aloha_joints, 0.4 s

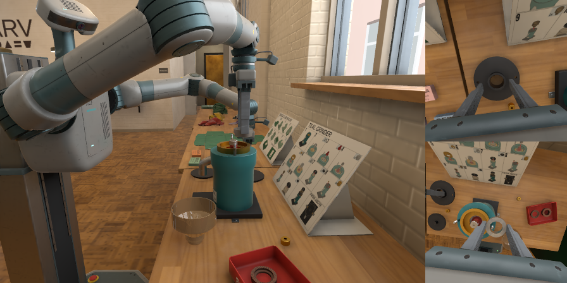R joints 115 22 -97 93 112 -91 69, 595 -68 303, 0 0 -100, 1 -100 0, 57. L joints 99 43 -113 91 -84 73 -133, 655 298 62, 0 0 -100, 1 -100 0, 74. Torso joints 604. Base. Camera 508 -823 449, -1 97 -24, 100 0 -2
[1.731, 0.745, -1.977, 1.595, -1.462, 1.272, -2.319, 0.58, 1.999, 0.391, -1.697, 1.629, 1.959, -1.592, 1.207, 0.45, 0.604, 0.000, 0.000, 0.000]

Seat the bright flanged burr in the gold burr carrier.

[1.730, 0.745, -1.977, 1.593, -1.460, 1.273, -2.321, 0.58, 1.969, 0.255, -1.685, 1.633, 1.948, -1.536, 1.340, 0.38, 0.604, 0.000, 0.000, 0.000]
